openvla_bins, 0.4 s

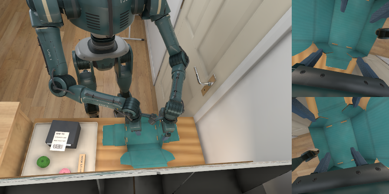R -38 151 867, 10 53 84, 6 84 -54, 64. L 83 159 878, -15 54 83, -13 -84 52, 108. Base. Camera 875, 16 -54 -83

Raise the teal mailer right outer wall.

122 122 121 125 138 140 148 127 130 131 128 128 128 250 128 128 128
